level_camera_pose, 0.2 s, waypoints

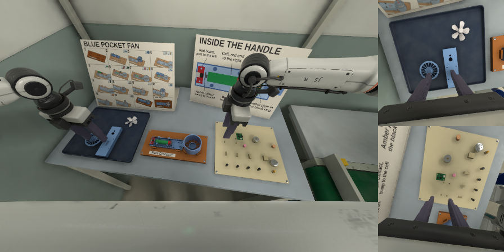R 153 430 282, -1 100 0, -10 0 -100, 46. L -383 449 258, 0 100 0, 99 0 -15, 62. Base. Head 0 55. Camera 494, 0 82 57, 100 0 0
R538608321499600500490500400046 L404612314500600500599500485062 B500500500 E500500

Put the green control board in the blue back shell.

R551611321500600500491500400046
